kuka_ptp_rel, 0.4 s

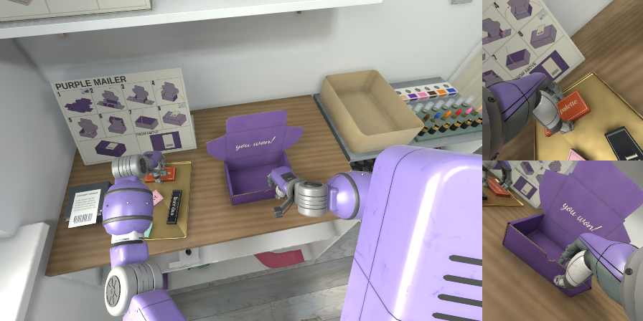R joints 108 35 -82 121 35 -87 78, 530 -34 862, 14 1 -99, 98 11 14, 25, tips 15 27 125, 21 66 126, 4 66 125, -13 67 121. L joints 92 37 -34 58 53 -66 -6, 704 336 820, 0 0 -100, -99 17 0, 50, tips 16 -14 125, 21 -79 125, 4 -79 125, -13 -79 122. Torso joints 320. Base. Camera 198 154 1548, 56 -13 -82, -22 -98 0

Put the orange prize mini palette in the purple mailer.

R: PTP_REL {A1 0.63, A2 -0.05, A3 0.67, A4 0.20, A5 0.98, A6 -0.62, A7 -0.32}
L: GRIP(35.4)
L: SET_ring({ring_x 0.8, ring_y 1.1, ring_z -0.8})
